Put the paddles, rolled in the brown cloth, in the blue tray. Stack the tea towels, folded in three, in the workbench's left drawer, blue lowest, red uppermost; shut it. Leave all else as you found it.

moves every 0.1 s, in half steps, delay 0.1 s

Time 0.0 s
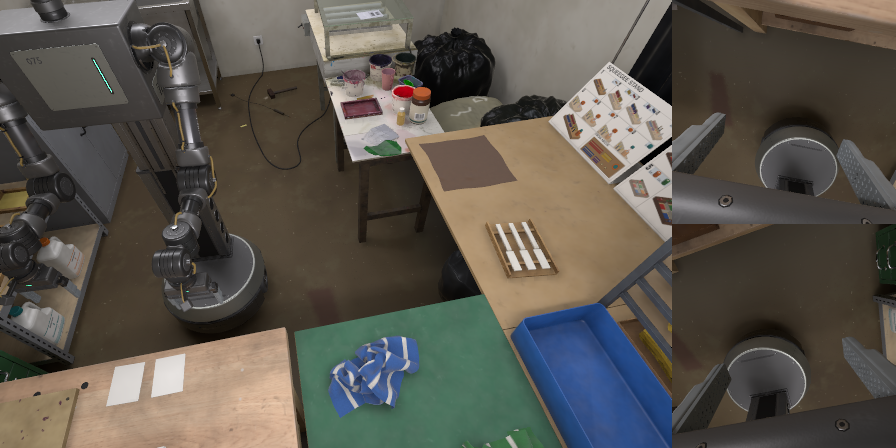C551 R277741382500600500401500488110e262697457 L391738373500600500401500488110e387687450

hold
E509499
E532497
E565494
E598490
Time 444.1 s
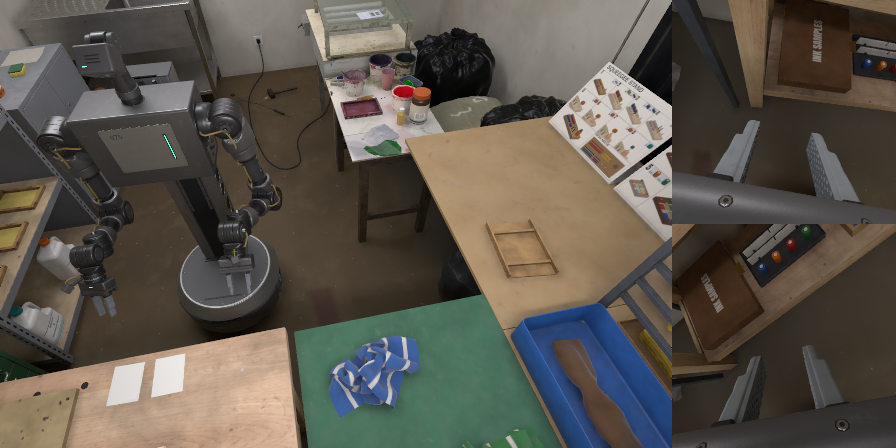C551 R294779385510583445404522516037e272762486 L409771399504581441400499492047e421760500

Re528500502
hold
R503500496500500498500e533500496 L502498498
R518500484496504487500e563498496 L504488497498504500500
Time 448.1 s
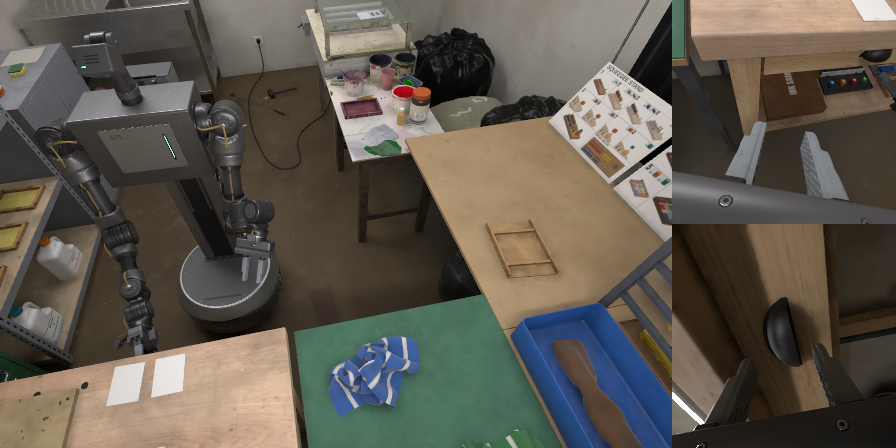C551 R346773335542497409501600497054e291755453 L426739392485569430402500521035e397755467

hold
hold
hold
hold
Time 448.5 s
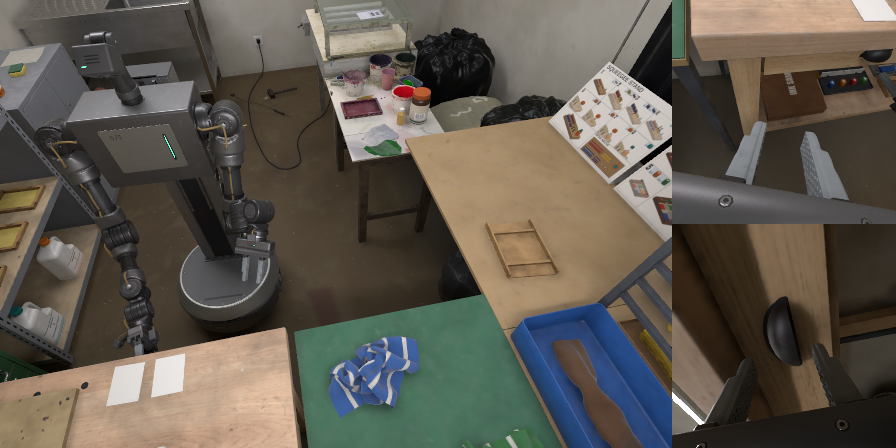C551 R347773335542497409501600497054e291755453 L426739391485569430402500521035e397755466

R501500496
R509500481
R519498466500500500497
R523498461
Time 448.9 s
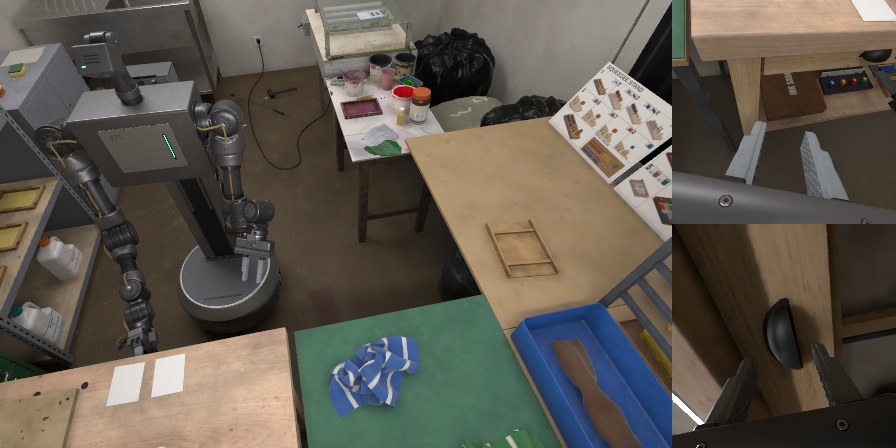C551 R348772333542497409501600497054e292755451 L426739391485569430402500521035e398755466

R521500460
R514500472
R506498485
R501500490
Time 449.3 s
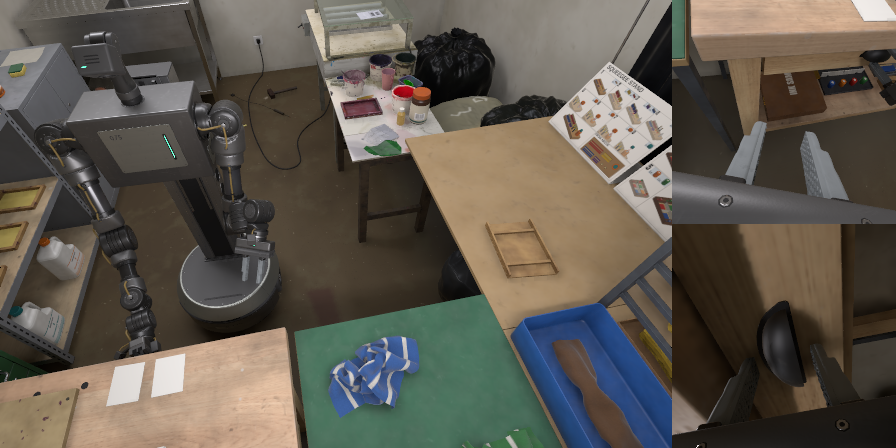C551 R352772325542497409501600497051e297750442 L426739391485569430402500521035e398755466

R501500490
R501500492
hold
R500500498500500500460
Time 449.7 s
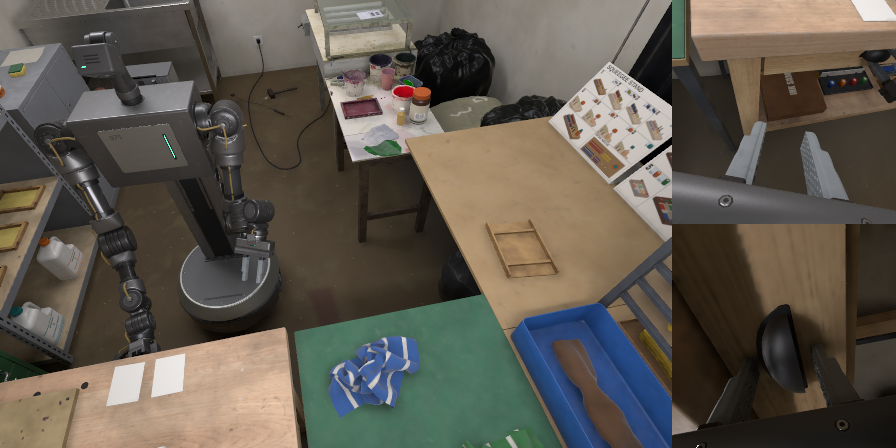C551 R352772324542497409501600497051e297748440 L426739391485569430402500521035e398755466

R500500498500500500460
R500500500500500500460
R500504500502500500464
hold
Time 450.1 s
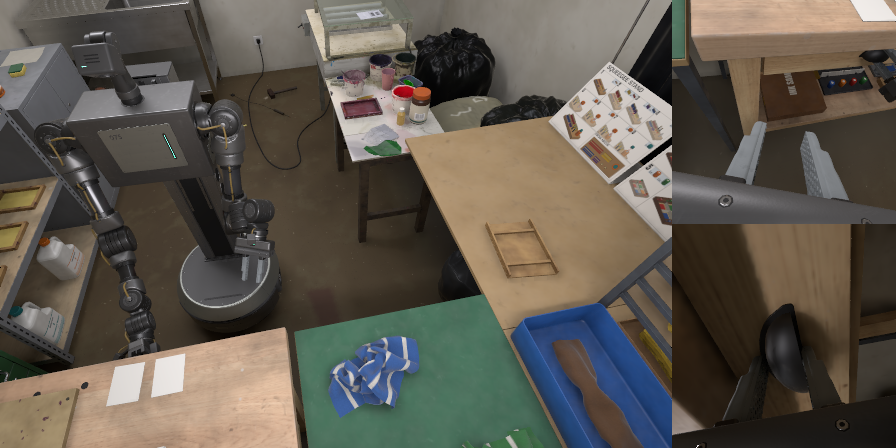C551 R352771324542496409501600496033e297748440 L426739392485569430402500521035e397755466

hold
hold
R499506504
R499506508
R498506514
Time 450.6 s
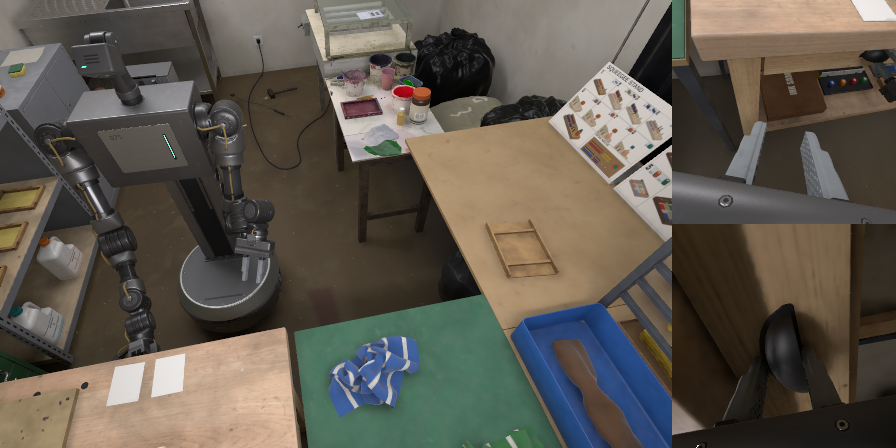C551 R352771324542497409501600497033e297748440 L426739391485569430402500521035e397755467

R495506520
R494506533
R492506545
R491506551
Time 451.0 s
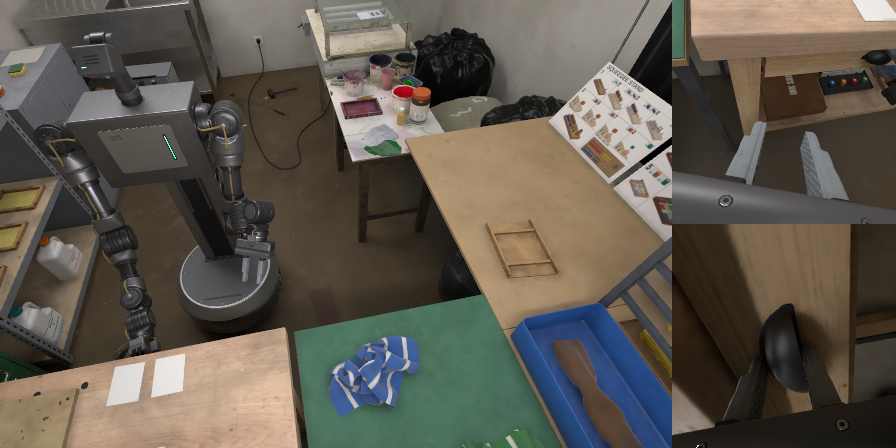C551 R352771327542497409501600497033e296750443 L426739391485570430402500521035e398755466

R491506551
R491506549
R492506545
R494506533
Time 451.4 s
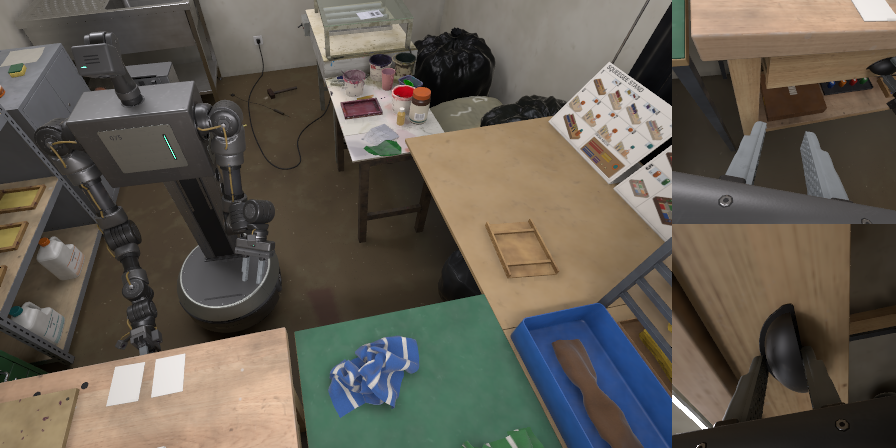C551 R350771336542497409500600497033e293755454 L426739391485569430402500521035e397755466

hold
hold
hold
R494506528e489508525
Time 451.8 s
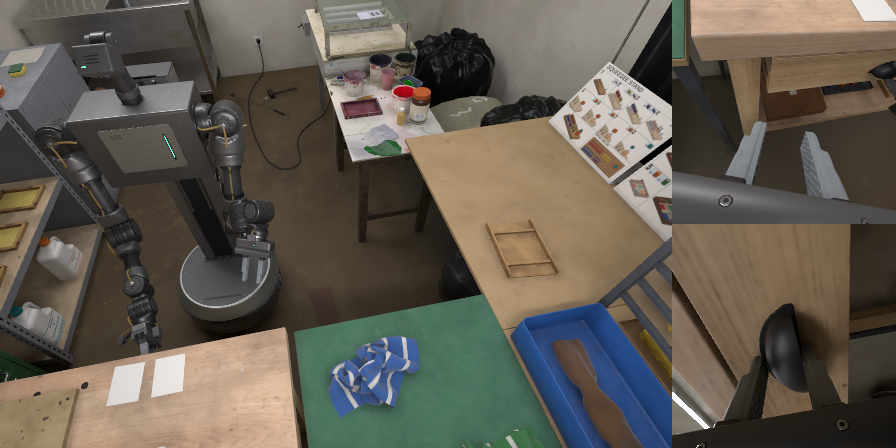C551 R350771337542497409501600497033e293756455 L426739391485569430402500521035e397755466

R492506547e482516544
R488506563e482518560
R487506569e483518564
R487506567e481514564
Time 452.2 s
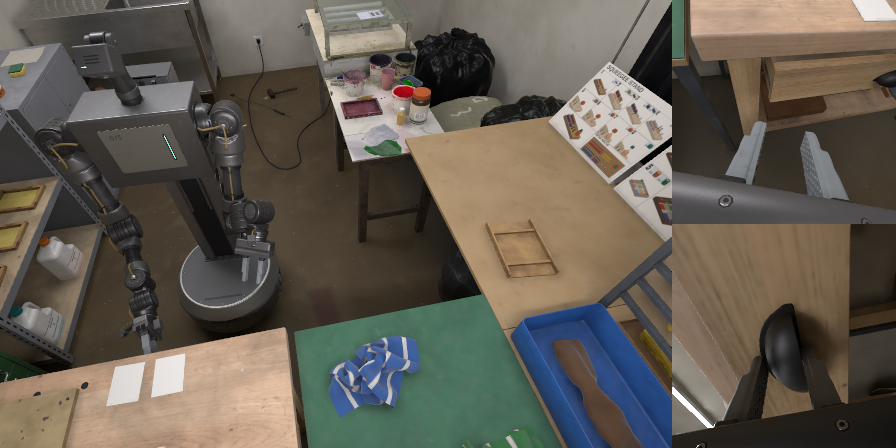C551 R348771347542497409500600497033e290759465 L426739391485569430402500521035e397755467

R487506565e482512562
R487506565e484510562
R487506567e484508562
R487506567e482506562
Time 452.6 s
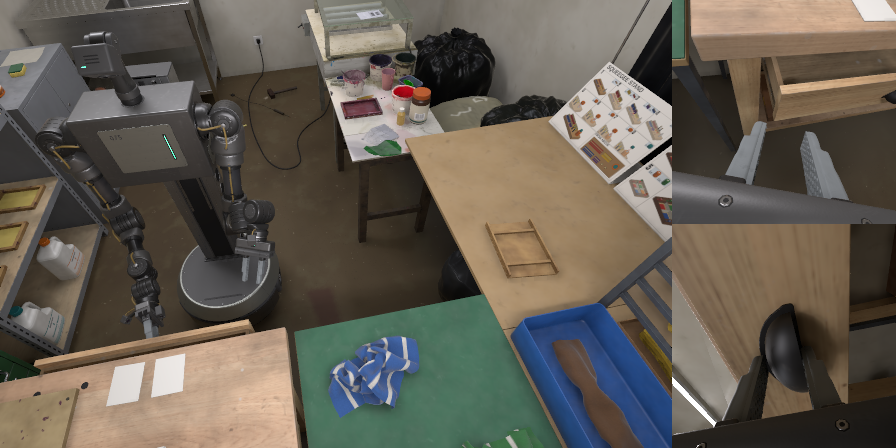C551 R346771357542497409500600497033e287760474 L426739391485570430402500521035e397755467

R487506565e482504560
R487506565e482502560
R487506567e482500560
R487506567e482498560
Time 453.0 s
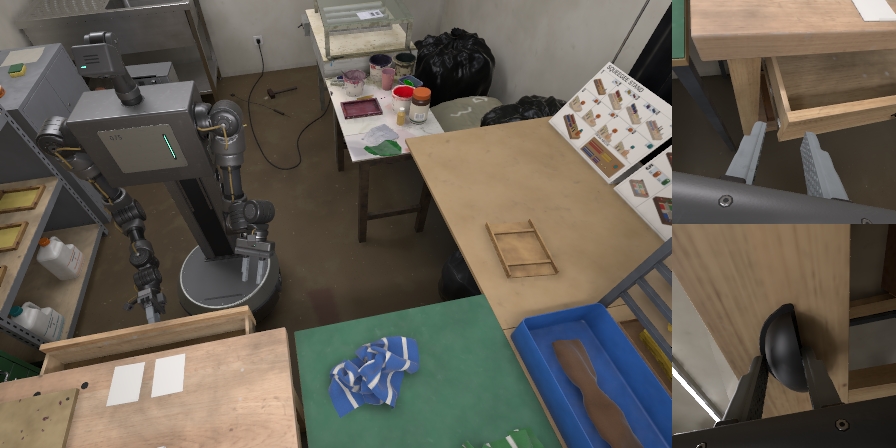C551 R343771371542497409501600497033e283761488 L426739391485570430402500521035e397755467

R487506567e482496558
R487506565e482494558
R488506563e485494556
R491506553e486494547
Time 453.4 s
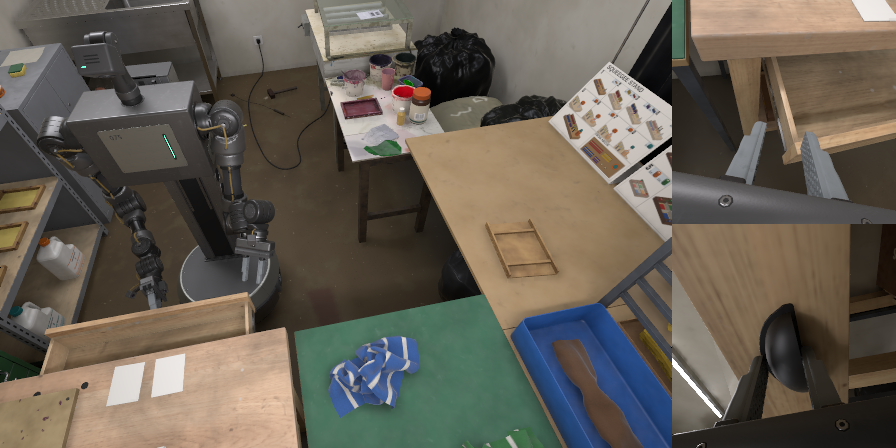C551 R341771381542497409501600497033e281761496 L426739391485569430402500521035e397755467

R493506541e489494535
R494506533e492494529
R494506533e492494527
R494506533e490494527
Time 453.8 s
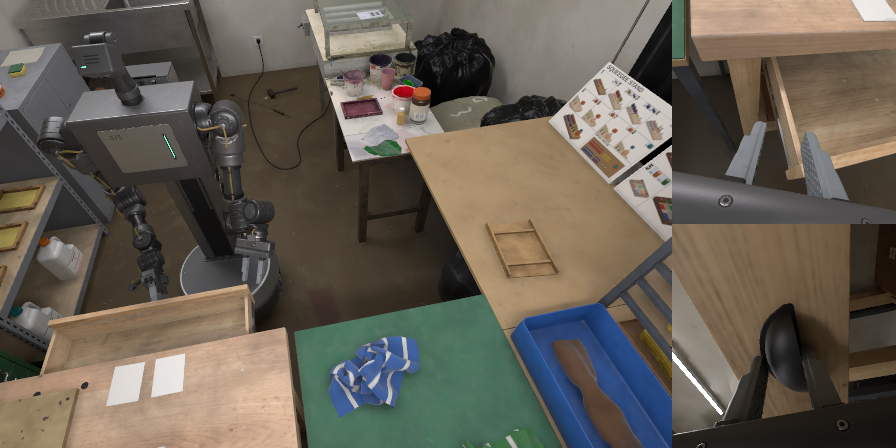C551 R340771388542497409501600497033e279759504 L426739391485570430402500521035e397755467

R494506533e490494527
R495506526e493496521
R498506518e496496514
Re497498508
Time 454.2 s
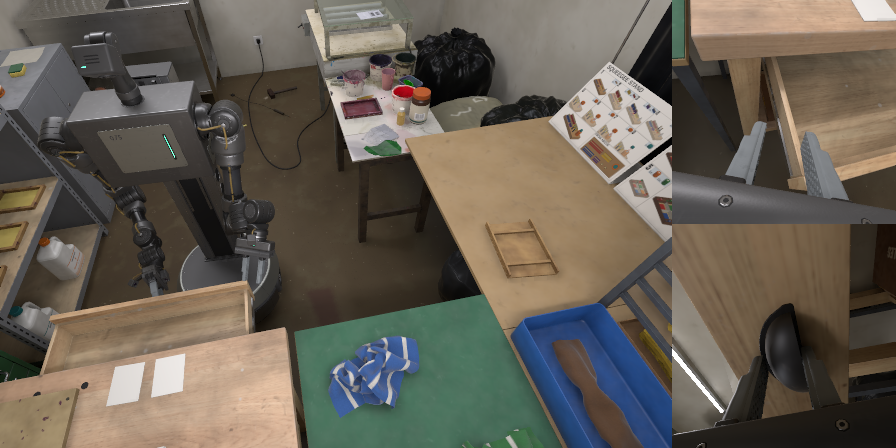C551 R340771391542497409501600497033e278759507 L426739391485569430402500521035e397755467

hold
R498506514
R495506526
R493506539
R492506547
